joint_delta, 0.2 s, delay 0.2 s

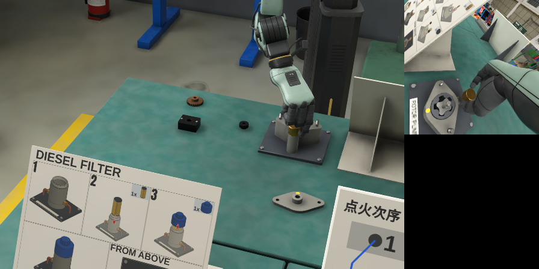R joints -85 -1 121 18 -88 -26, 41 448 94, 0 0 -100, -43 90 0, 26, tips 18 25 148, 20 87 150, 8 52 86, -13 48 77. Torso joints 727. Base. Camera 312 1957 1099, -1 -82 -57, -100 0 2

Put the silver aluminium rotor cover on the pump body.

R499534515500454515491t502505500i500496500m500500503r500500501 B500500500
